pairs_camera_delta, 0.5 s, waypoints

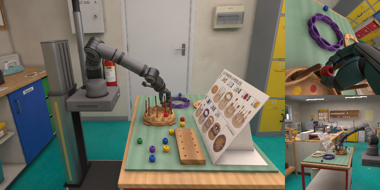R 129 51 1099, 4 94 33, 78 -23 58, 17, tips 13 23 104, 20 54 105, 5 51 105. Base. Camera 495, -3 -94 -33

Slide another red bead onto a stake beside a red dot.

position x=+0 y=+3 z=+0 rotation rx=-0.1 ry=+0.1 rz=-0.1 grip=-3 thumb thumb_x=+0 thumb_y=+0 thumb_z=+0 | base forward=+0 left=+0 turn_left=+0.0
